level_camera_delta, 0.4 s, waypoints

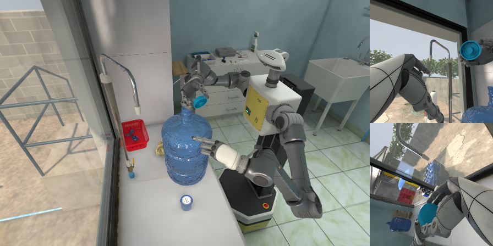R 51 422 695, 38 8 -92, -88 35 -33, 52, tips 12 11 134, 26 77 136, 6 81 136, -12 75 131. L 76 545 562, -64 38 67, 64 74 19, 71, tips 9 8 134, 16 -111 135, 7 -47 80, -11 -43 71. Camera 1044, 0 61 79, 100 0 0

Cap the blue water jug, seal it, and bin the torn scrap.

R496489587549502523486t502550485i497472491m500482495r500494498 L476638510452500476501t500500500i500500500m500500500r500500500
